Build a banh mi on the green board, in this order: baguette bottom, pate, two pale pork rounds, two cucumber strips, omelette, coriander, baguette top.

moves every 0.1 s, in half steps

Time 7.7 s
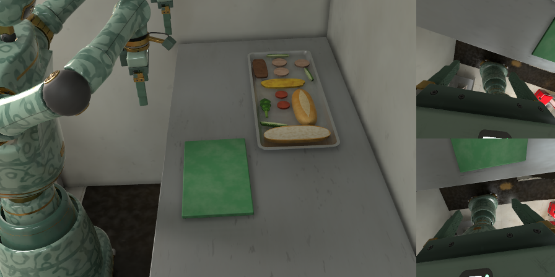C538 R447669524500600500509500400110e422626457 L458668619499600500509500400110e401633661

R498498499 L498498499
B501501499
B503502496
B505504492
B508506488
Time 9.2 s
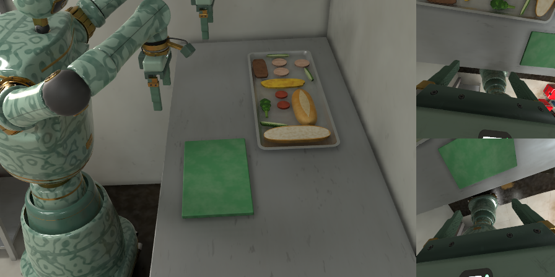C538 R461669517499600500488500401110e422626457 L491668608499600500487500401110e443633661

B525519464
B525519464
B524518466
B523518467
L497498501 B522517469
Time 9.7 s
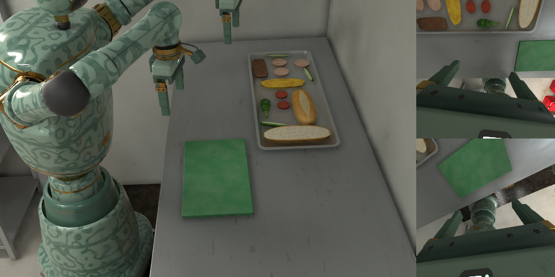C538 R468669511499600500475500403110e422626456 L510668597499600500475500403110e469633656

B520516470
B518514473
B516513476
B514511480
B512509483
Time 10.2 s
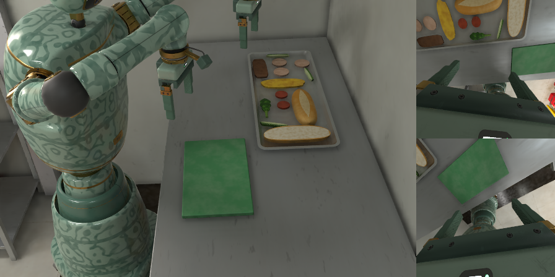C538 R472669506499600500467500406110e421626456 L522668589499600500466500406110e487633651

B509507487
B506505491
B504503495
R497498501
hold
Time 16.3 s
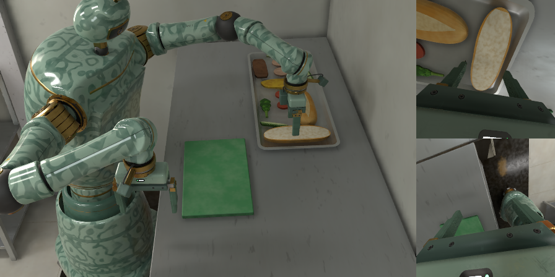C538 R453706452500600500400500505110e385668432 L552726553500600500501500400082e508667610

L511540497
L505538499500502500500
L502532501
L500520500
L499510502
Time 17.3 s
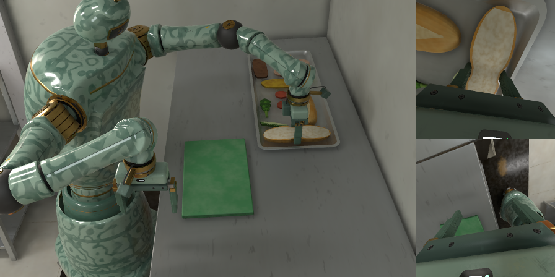C538 R453706452500600500400500505110e385668432 L554736552499600500499500400059e508673608

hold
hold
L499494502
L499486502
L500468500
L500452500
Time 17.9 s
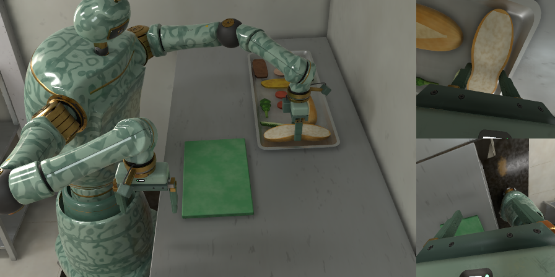C538 R453706452500600500400500505110e385668432 L554731552499600500499500400058e508671609

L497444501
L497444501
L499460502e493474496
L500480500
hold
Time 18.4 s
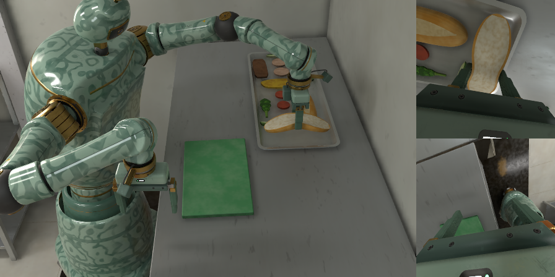C538 R453706452500600500400500505110e385668432 L554722552500600500499500400058e507665608

hold
hold
hold
hold
L499498502
hold
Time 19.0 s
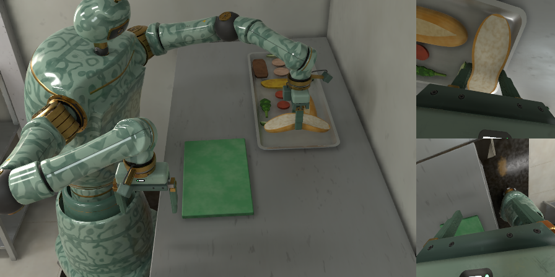C538 R453706452500600500400500505110e385668432 L554722552499600500499500400058e507665608

hold
L496498500
L484494492501502498500
L469488482499506497500
L451486469498518499500
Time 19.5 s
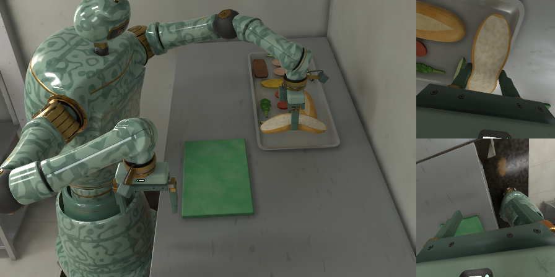C538 R453706452500600500400500505110e385668432 L550721550501600500496500400058e507664609

L436484459500534500500
L424488452500552500500
L421490448500564500500
L421494448500568500500
L420496450502568501500
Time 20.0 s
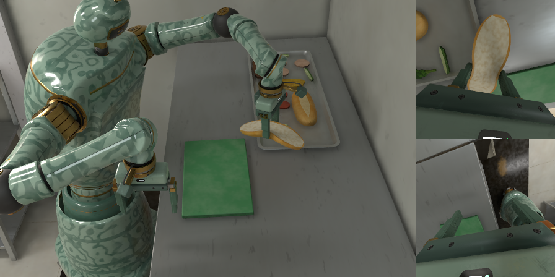C538 R453706452500600500400500505110e385668432 L530718537501600500448500415058e506662607

L419498449502568501500
L420500450499568502500
L421502448499568502500
L421502448500568500500
L419506449500568500500
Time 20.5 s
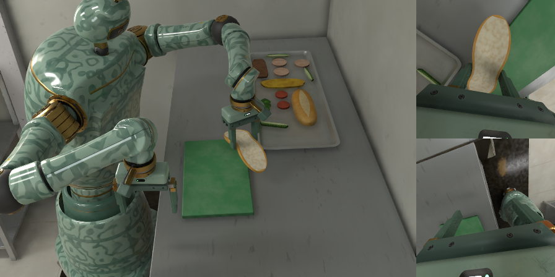C538 R453706452500600500400500505110e385668432 L510719524501600500408501462058e504664598

L420508450500566500500
L425512453500554500500
L432516457500540500500
L448516466499522502500
L464512478499508502500
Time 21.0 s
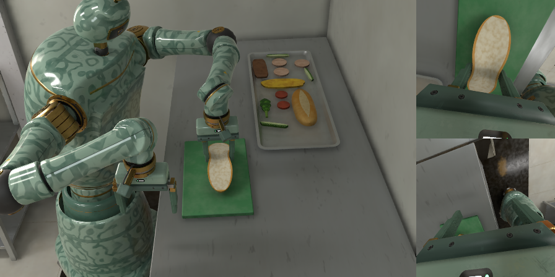C538 R453706452500600500400500505110e385668432 L493723513500600500400500498058e500668587

L483506490
hold
hold
hold
L499512502
L499524502501500498500
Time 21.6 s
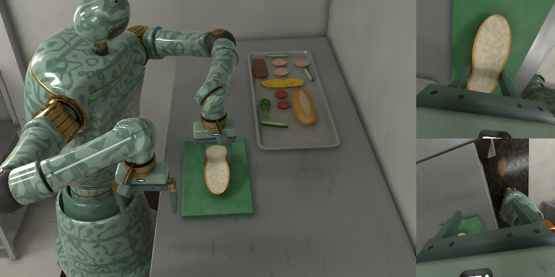C538 R453706452500600500400500505110e385668432 L492725512500600500400500498058e500669585

L499534502
L500534500
L500530500
L497522501
L497512501
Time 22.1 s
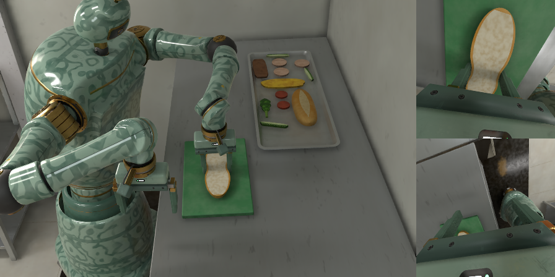C538 R453706452500600500400500505110e385668432 L491733512500600500400500498058e500674585

L499506502500500500523
hold
hold
hold
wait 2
L500480500
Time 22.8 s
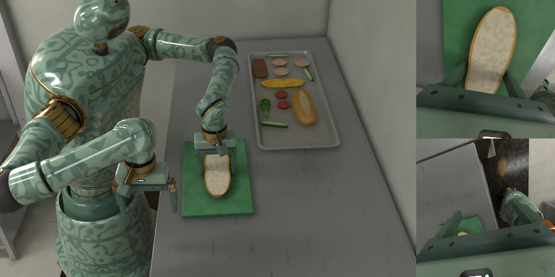C538 R453706452500600500400500505110e385668432 L492733512500600500400500498081e500675585

L500460504
L506442525
L513438552500500500491
L523450579
L528470598
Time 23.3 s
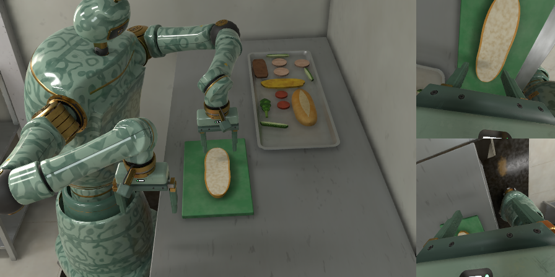C538 R453706452500600500400500505110e385668432 L495720524501600500400501498072e503666594

L531486607
L532492610
L529498611
L529502611
L531504612
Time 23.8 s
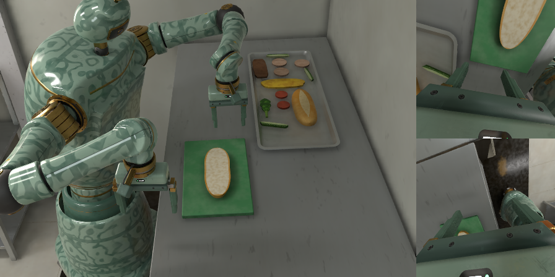C538 R453706452500600500400500505110e385668432 L503719552500600499400500498072e508665622

L531502612
L531502612
L532502610
L532504610
L531504612
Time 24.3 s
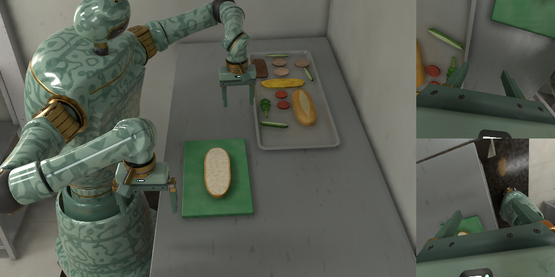C538 R453706452500600500400500505110e385668432 L512720580500600499400500498072e503669650

L531502612
L531502612
L529504611
L529504611
L531502612
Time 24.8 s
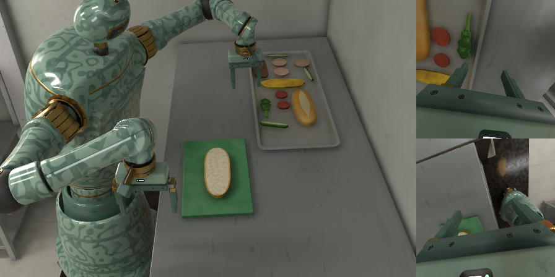C538 R453706452500600500400500505110e385668432 L520720608500600499400500498072e491675673

L531502612
L531504612
L531504612
L529504611
L530504609
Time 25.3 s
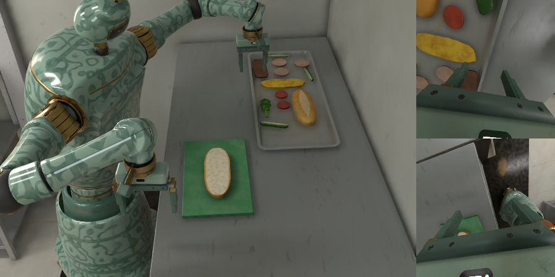C538 R453706452500600500400500505110e385668432 L528721637500600499400500498072e477679686

L530508609
L529514608502500501500
L528522598
L522532583
L515538553
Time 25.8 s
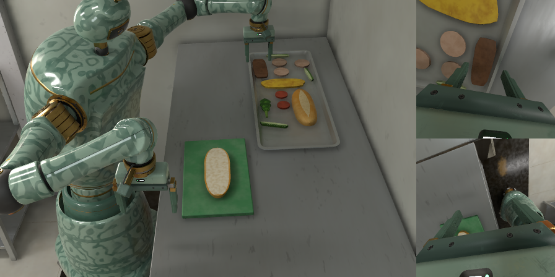C538 R453706452500600500400500505110e385668432 L535727661499600499400499498072e469681690

L508536526
L502522508
hold
L500500500501500498500
hold
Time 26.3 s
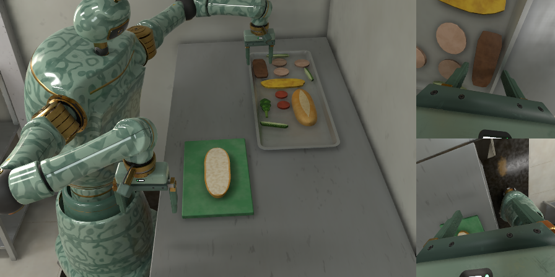C538 R453706452500600500400500505110e385668432 L536731663500600500400500498072e468682691

hold
L498500499500500500471
L501502498
L505504499
L509506496500498500500
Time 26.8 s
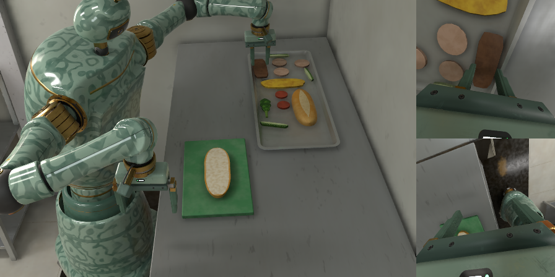C538 R453706452500600500400500505110e385668432 L536732663500600500400500498043e469682691

L508508495
L507508497
L507506497
L504506498
L501506498
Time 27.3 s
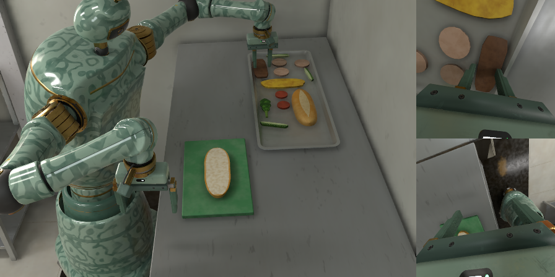C538 R453706452500600500400500505110e385668432 L538734662500600500400500497043e471682690

L500506500500498500500
L499506502
L499506502
L498506499
L500498500
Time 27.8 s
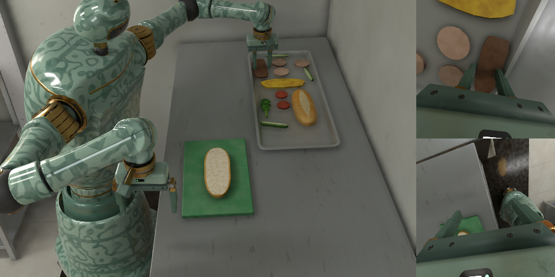C538 R453706452500600500400500505110e385668432 L538735662500600500400500496043e471682690

hold
hold
L497500501
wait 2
L500500500
L500502500
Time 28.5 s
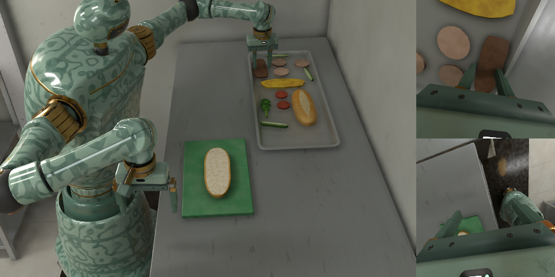C538 R453706452500600500400500505110e385668432 L538735662500600500400500496043e471682690

L509502501
L518502501
L525502501
L525500501
L516496500
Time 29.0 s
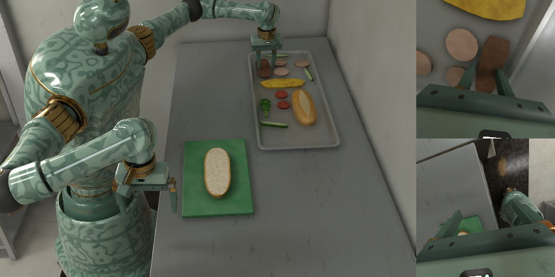C538 R453706452500600500400500505110e385668432 L542735662499600500400499496044e474682687

L504492500501500498521
L490488501
L479488499
L484492500
L493498500
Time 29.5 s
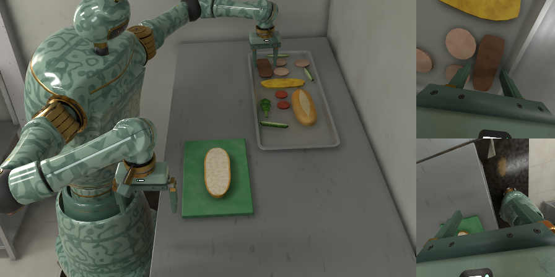C538 R453706452500600500400500505110e385668432 L541733662500600500400500496065e473682688

hold
hold
L500498500500500500494
hold
L500500500500498500500
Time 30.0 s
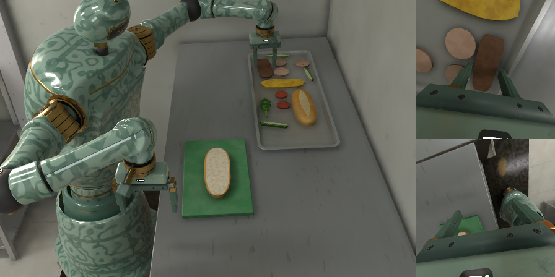C538 R453706452500600500400500505110e385668432 L541733662500600500400500496059e473682688

L499504502
L499508502
L499510502
L500508500
L500506500
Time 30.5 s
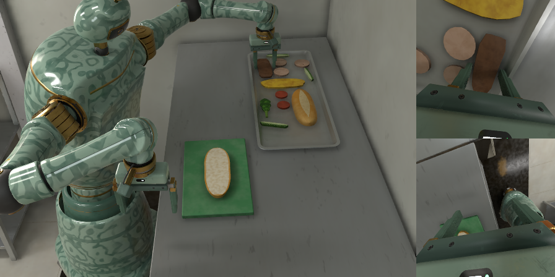C538 R453706452500600500400500505110e385668432 L541735662500600500400500495059e473683688

L498506499
L498506499
L499506502
L499506502
L499506502
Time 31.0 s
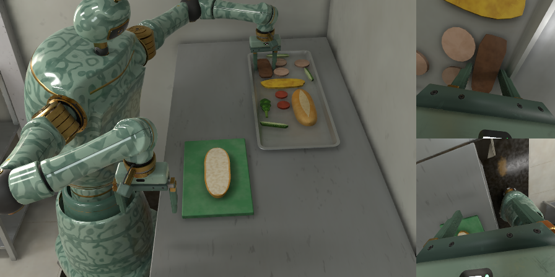C538 R453706452500600500400500505110e385668432 L541737662500600500400500496058e473683688

L500498500
hold
hold
L497500501
hold
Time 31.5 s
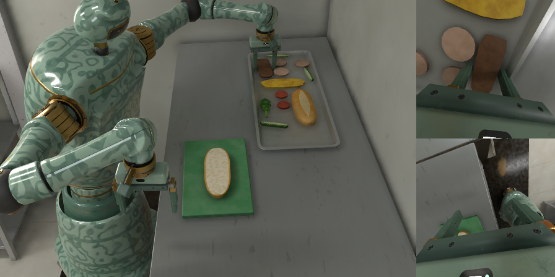C538 R453706452500600500400500505110e385668432 L541737662500600500400500496058e473683688

hold
L500500500500500500497
L500502500500500500465
hold
hold
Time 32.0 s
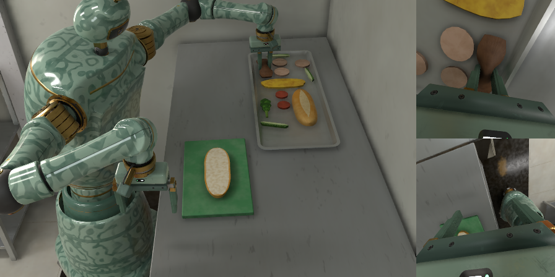C538 R453706452500600500400500505110e385668432 L541737662500600500400500496024e473683688

L499502502500500500497
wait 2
L500500500
L500494500
L500482500
L500464500
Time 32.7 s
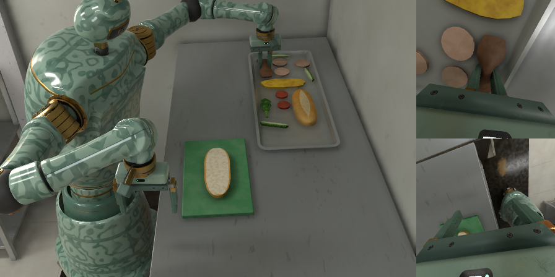C538 R453706452500600500400500505110e385668432 L541736662500600500400500496022e473683688

L498452499
L497450501
L499456502
L500472500
hold
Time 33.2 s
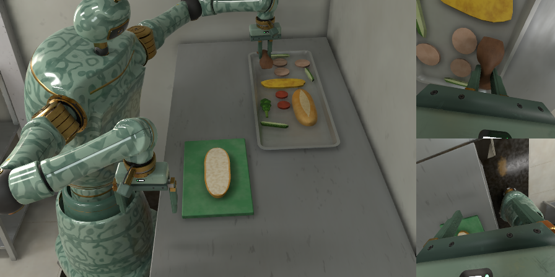C538 R453706452500600500400500505110e385668432 L541725662500600500400500496022e474681688

hold
L499498502
hold
hold
L495492485
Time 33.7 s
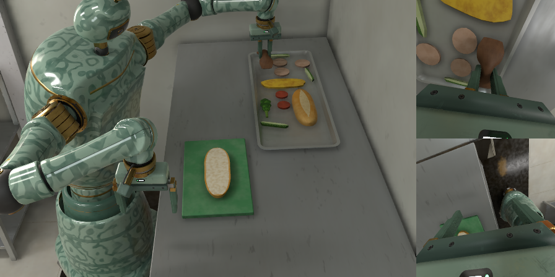C538 R453706452500600500400500505110e385668432 L541725662500600500400500496022e474681688

L491484469
L482478448
L475478432
L471480413
L467484399
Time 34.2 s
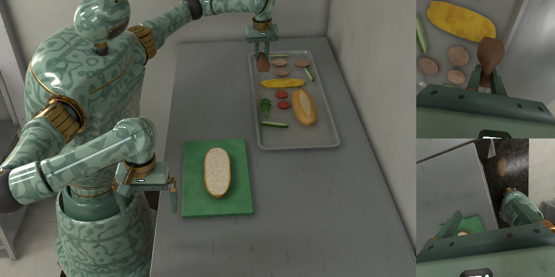C538 R453706452500600500400500505110e385668432 L536720647500600501400500496022e476680686

L463490390
L463494387
L463496387497502501500e539482465
L463498387e543482458
L463496387
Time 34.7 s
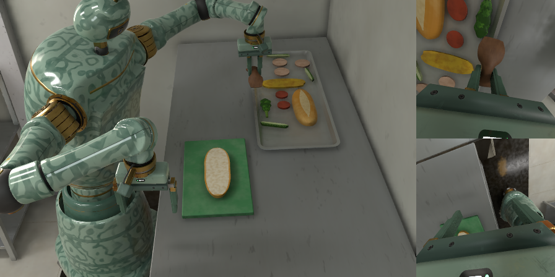C538 R453706452500600500400500505110e385668432 L526719619500600500400500496022e486677678

L463500387
L463498387
L463498390
L463498390
L463498387
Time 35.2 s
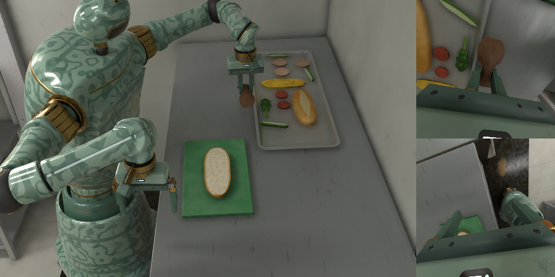C538 R453706452500600500400500505110e385668432 L517719590500600500400500496022e500673660

L463498387
L463498387
L463498387
L464498388498502499500
L464500388
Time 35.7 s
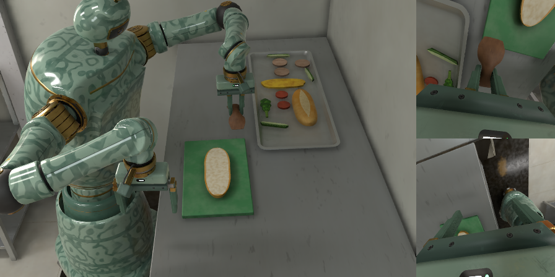C538 R453706452500600500400500505110e385668432 L507719560500600501400500497022e508668633

L463500390
L462498389
L464498388
L464500388
L466504393
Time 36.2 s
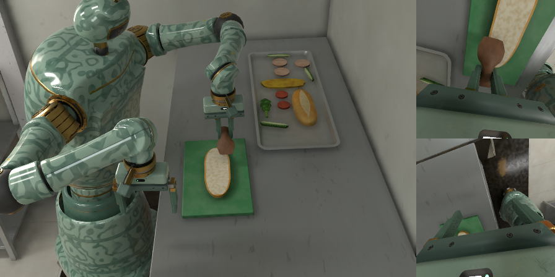C538 R453706452500600500400500505110e385668432 L498719532500600501400500497022e506666604

L469504407
L476504423
L483504443
L490504462
L498502480
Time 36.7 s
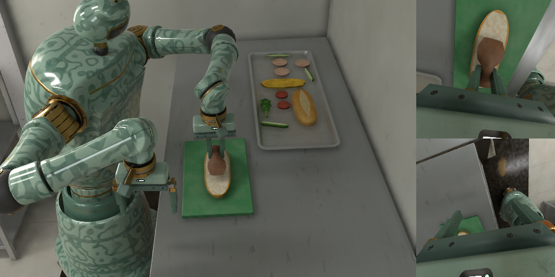C538 R453706452500600500400500505110e385668432 L491720513500600501400500497022e499667586

L500500493
hold
hold
hold
L499502502
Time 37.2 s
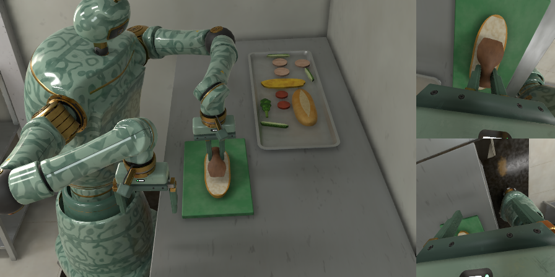C538 R453706452500600500400500505110e385668432 L492721512500600500400500497022e499667585

L499506502
L500510500
L500510500500502500500
L500510500
L500510500
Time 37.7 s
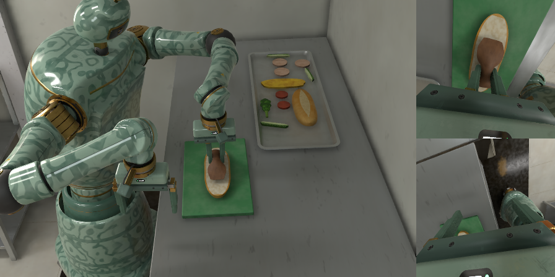C538 R453706452500600500400500505110e385668432 L492723512500600500400500498022e499669585

L499510502
L499510502
L500510500
L500512500
L498512499
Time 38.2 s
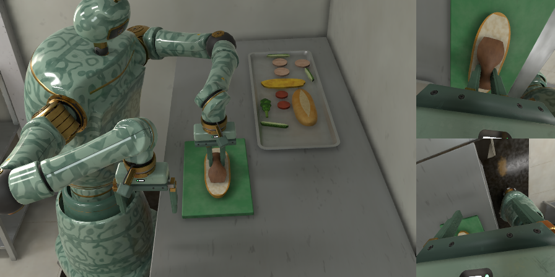C538 R453706452500600500400500505110e385668432 L492726512500600500400500498022e500671585

L497510501
L499508502
L499506502
L500506500
L500506500
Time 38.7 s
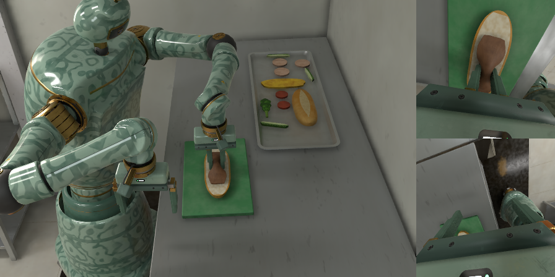C538 R453706452500600500400500505110e385668432 L492729512500600500400500498022e500672585

L499506502
L499506502
L499506502
L500498500
hold
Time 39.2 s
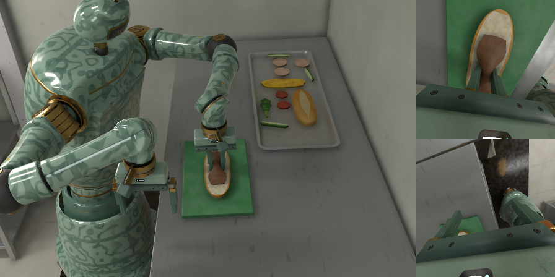C538 R453706452500600500400500505110e385668432 L492730512500600500400500498022e500673585

hold
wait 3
L497498501
L497496501498500499533
L499496502
L500496500500500500500
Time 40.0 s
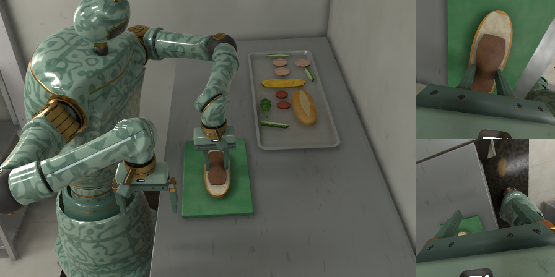C538 R453706452500600500400500505110e385668432 L492729512500600499400500498055e500673585

L500498500
hold
hold
hold
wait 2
L498480503
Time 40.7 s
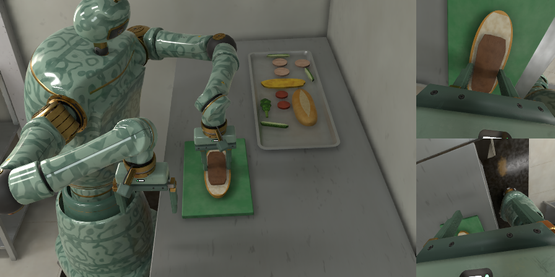C538 R453706452500600500400500505110e385668432 L492729512500600500400500498055e500673585

L503462511
L513456536
L526462566500500500525
L534474590
L539484602
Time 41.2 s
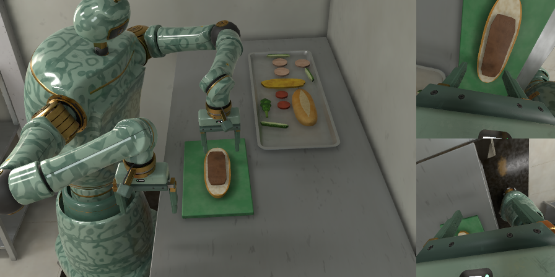C538 R453706452500600500400500505110e385668432 L496720524500600499400500498080e504667597

L541494606
L541498606
L541500606
L540500608
L540502608
